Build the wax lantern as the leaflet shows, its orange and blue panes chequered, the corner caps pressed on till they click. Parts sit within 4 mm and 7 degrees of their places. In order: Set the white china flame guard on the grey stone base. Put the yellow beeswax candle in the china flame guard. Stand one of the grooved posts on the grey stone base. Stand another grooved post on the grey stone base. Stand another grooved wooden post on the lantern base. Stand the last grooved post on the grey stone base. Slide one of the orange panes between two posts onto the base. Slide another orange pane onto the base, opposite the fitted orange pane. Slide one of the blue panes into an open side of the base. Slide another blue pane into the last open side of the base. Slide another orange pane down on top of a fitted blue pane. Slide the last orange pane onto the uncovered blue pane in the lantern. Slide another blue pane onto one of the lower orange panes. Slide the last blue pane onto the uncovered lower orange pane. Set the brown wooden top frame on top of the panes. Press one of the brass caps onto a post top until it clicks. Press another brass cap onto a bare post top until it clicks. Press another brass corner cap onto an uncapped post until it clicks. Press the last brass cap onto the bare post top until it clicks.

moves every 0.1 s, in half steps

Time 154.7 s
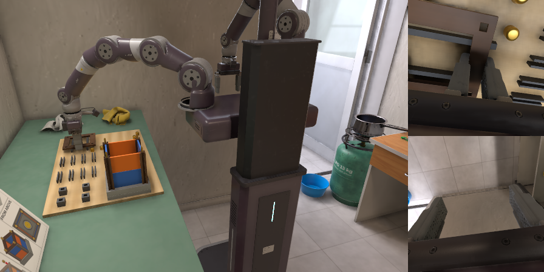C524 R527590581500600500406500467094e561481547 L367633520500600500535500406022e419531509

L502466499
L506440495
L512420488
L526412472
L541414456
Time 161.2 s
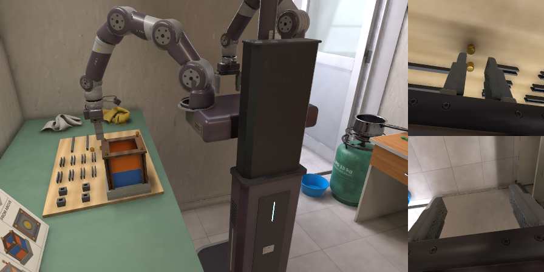C524 R527590581500600500406500467094e561481547 L391623519501600499535499406029e432508509

L495548513
L502526504
L503510501
hold
hold
hold
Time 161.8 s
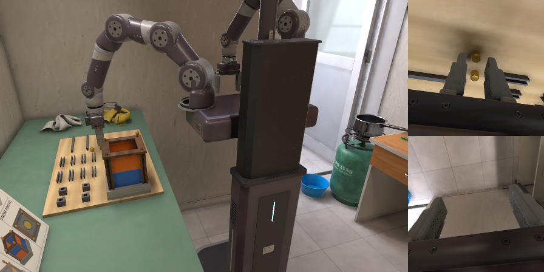C524 R528590581500600500406500467094e561481547 L391628521500600500535500406029e429514510

L501510497
L501522497
L501528497
L502526499
L502514499
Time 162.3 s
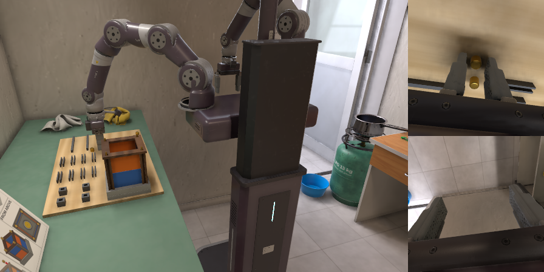C524 R527590581500600500406500467094e561481547 L390634520500600500535500406029e427519511

L502502499
hold
L504496498500500500471
hold
L502498499
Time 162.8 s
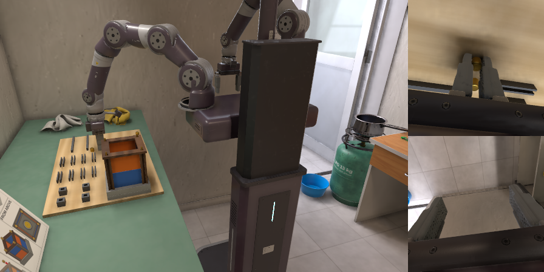C524 R528590581500600500406500467094e561481547 L390634520500600500535500406015e427519511

hold
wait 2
L502486499
L504470496
L513452476
L522440454
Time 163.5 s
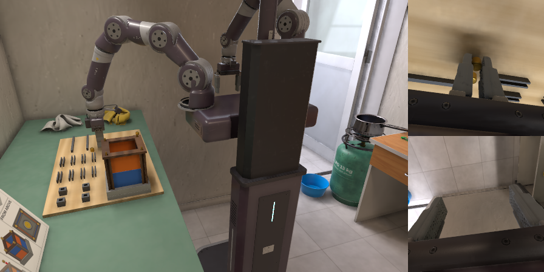C524 R527590581500600500406500467094e561481547 L391629518500600500535500406015e429514509

L530436434
L534436423
L534438421
L536438420
L537438417
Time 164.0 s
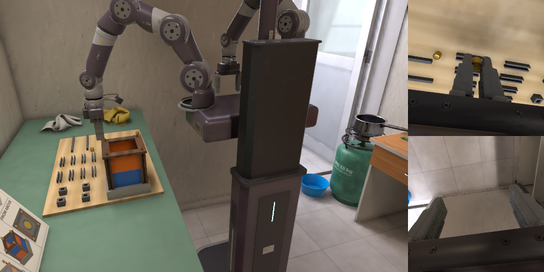C524 R527590581500600500406500467094e561481547 L400612499499600500535501406015e440498496

L537438417
L535438418
L535438418
L537440417
L538444419499500498500
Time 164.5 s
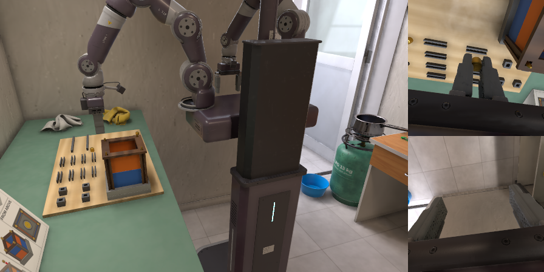C524 R528590581500600500406500467094e561481547 L410596476499600500535501406015e454486485

L536454420
L531472427
L521496452
L512514479
L505512493
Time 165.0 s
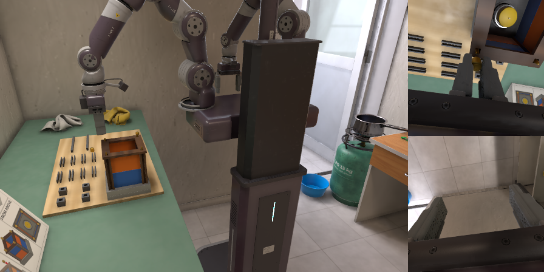C524 R528590580500600500406500467094e561481547 L416591461500600500535500406015e460483479

hold
L503498501
hold
L503500501
L506506504
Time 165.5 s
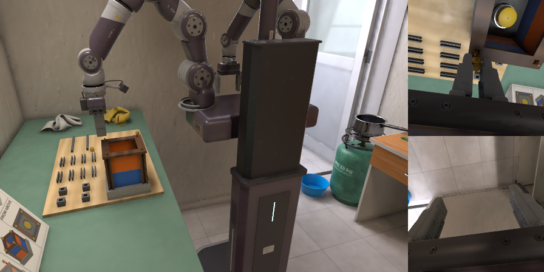C524 R528590581500600500406500467094e561481547 L417592461500600500535500406015e460484479

L511510504
L511516504
L505518502
L503518501
L502518499
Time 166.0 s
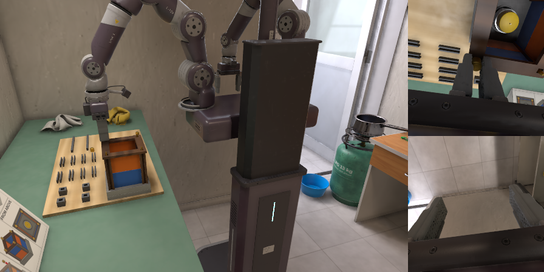C524 R528590581500600500406500467094e561481547 L418596462500600500535500406015e458485478

L503518501
L503522501
L503524501
L503520501
L503510501
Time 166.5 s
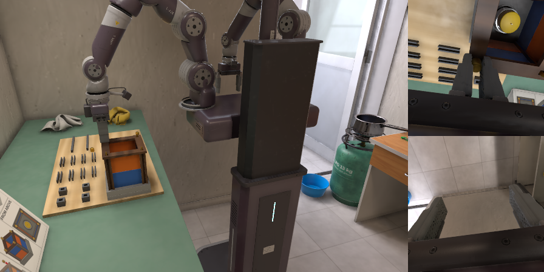C524 R528590581500600500406500467094e560481547 L418597462499600500535500406015e457486478

L503500501
L503492501
L503486501
hold
L503494501
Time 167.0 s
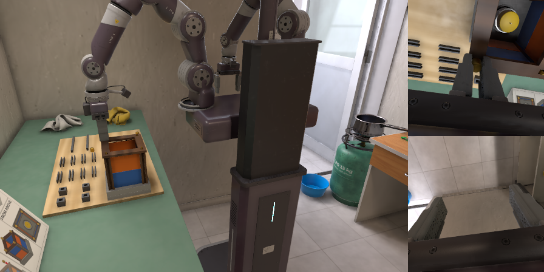C524 R527590581500600500406500467094e561481547 L418596462500600500535500406015e458485479

hold
hold
hold
hold
L503500501
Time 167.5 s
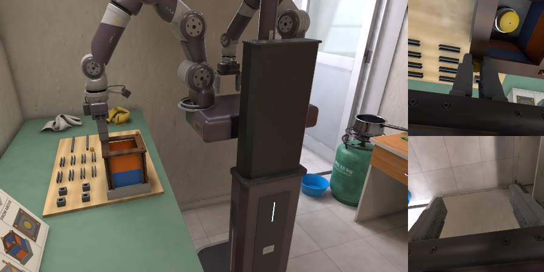C524 R528590581500600500406500467094e561481547 L418596462500600500535500406015e458485479

L503506501
L502508499
L502506499500500500513
L503502501
hold
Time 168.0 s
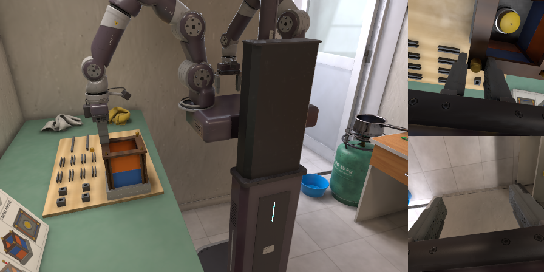C524 R528590581500600500406500467094e561481547 L418598462500600500535500406028e457486478

hold
hold
L502486499
L499472503500502500500
L490466521500512500500
L477470540500524500500
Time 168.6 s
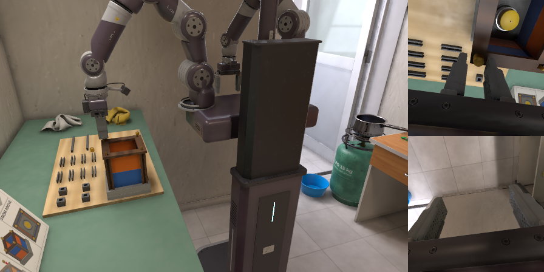C524 R528590581500600500406500467094e561481547 L417593464500600500531500405028e459484480

L465496560500532500500
L456526573502534499500
L450542580503532501500
L450548580501532502500
L452550579501530502500
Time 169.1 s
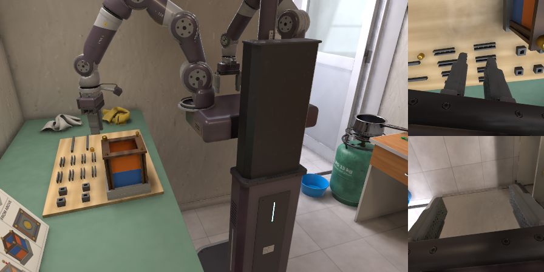C524 R527590581500600500406500467094e561481547 L404599483500600499501499400028e448489488

L451550582501530502500
L451550582501530502500
L452550579503530501500
L451552578503532501500
L455554576501532502500
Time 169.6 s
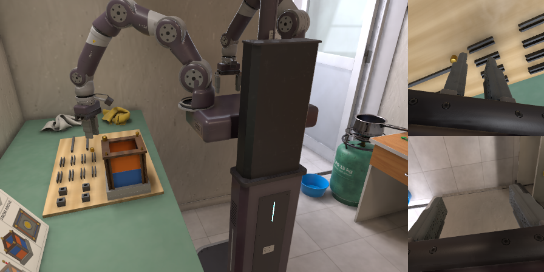C524 R528590581500600500406500467094e561481547 L389613505501600499472500404028e434504500

L461558566501526502500
L469558551504518503500
L483548529
L494534510501502502500
L501516502
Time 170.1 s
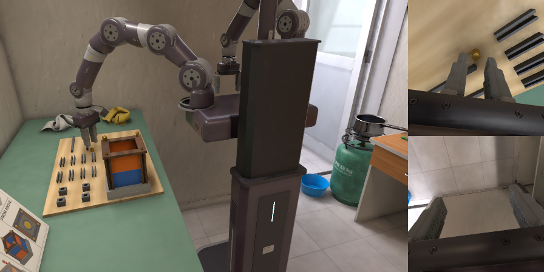C524 R527590581500600500406500467094e561481547 L382626516500600500458500409028e426517507

hold
L502498499
hold
hold
hold
L504510498
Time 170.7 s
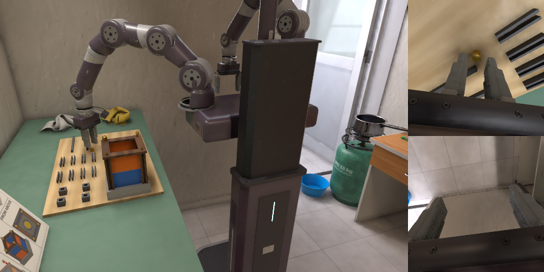C524 R527590581500600500406500467094e561481547 L382628516500600500458500409028e426518507

L504522498
L502528499
L502526499
L502514499
hold
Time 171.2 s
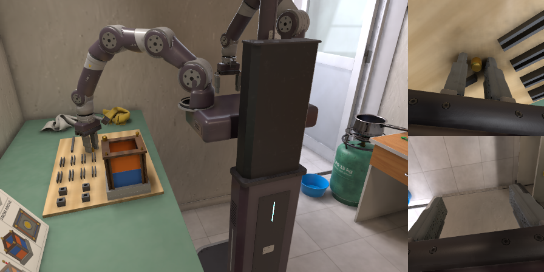C524 R527590581500600500406500467094e561481547 L382635516500600500458500409028e424523508

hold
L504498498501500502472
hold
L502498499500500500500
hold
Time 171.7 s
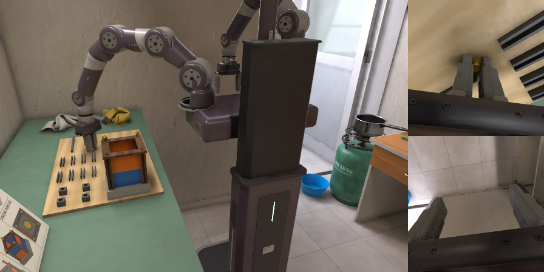C524 R528590581500600500406500467094e561481547 L382635516500600500458500409015e424523508

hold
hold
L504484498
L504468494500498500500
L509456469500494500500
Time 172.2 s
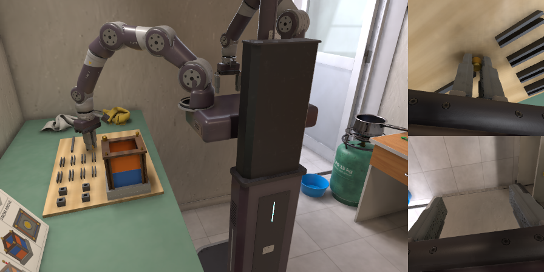C524 R527590581500600500406500467094e561481547 L382630515500600500459500409015e425520507

L514448442500490500500
L519446421500486500500
L522448409499486498500
L523452406499486498500
L523452406499486498500
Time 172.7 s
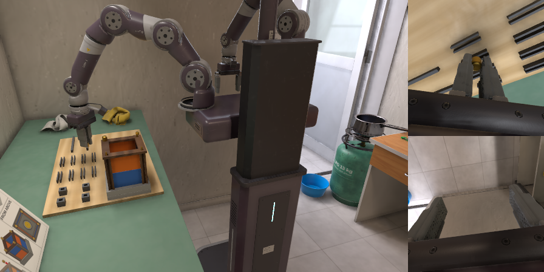C524 R528590581500600500406500467094e561481547 L387618495499600501470500405015e431507494

L527452404499486498500
L529454405497486499500
L535454409497486499500
L543452412499484498500
L551452417500484500500
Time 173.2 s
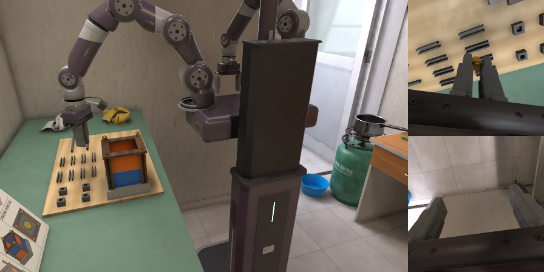C524 R528590581500600500406500467094e561481547 L397604468499600501485501401015e441497481

L557452421500486500500
L564452426499486498500
L569452428498486496500
L569454428499486498500
L569458428499486498500
